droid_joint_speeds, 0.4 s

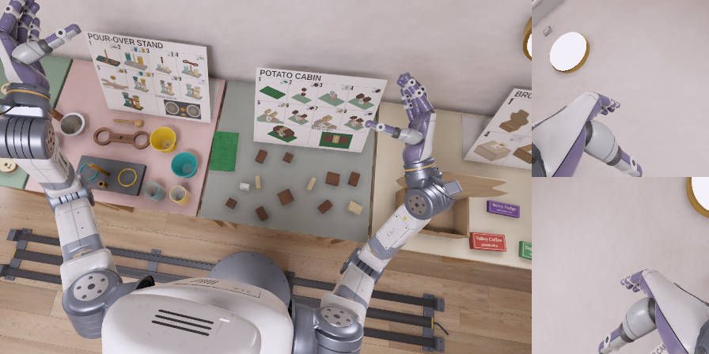R joints 24 21 24 124 -114 54 -115, 542 -272 1354, 46 87 17, 84 -49 23, 96, tips 15 -12 123, 21 106 124, 4 106 125, -13 107 122, -28 104 102. L joints 51 41 4 128 21 -82 113, 548 365 1476, 89 -44 11, -44 -90 -5, 96, tips 15 12 123, 21 -106 124, 4 -106 125, -13 -107 122, -28 -104 102. Torso joints 783. Base. Camera 198 -71 1904, 26 4 -96, 15 -99 0

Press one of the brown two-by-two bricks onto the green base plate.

[0.03, -0.03, -0.07, 0.06, -0.12, 0.01, 0.07, 0.00, 0.000, 0.000, 0.000, 0.000, 0.000, 0.000, 0.000, 0.000, 0.000, 0.000, 0.000, 0.000, 0.000, 0.000, 0.000, -0.09, 0.03, 0.12, -0.03, 0.07, 0.07, -0.03, 0.00, 0.000, 0.000, 0.000, 0.000, 0.000, 0.000, 0.000, 0.000, 0.000, 0.000, 0.000, 0.000, 0.000, 0.000, 0.000, 0.000, 0.000, -0.010, -0.001]
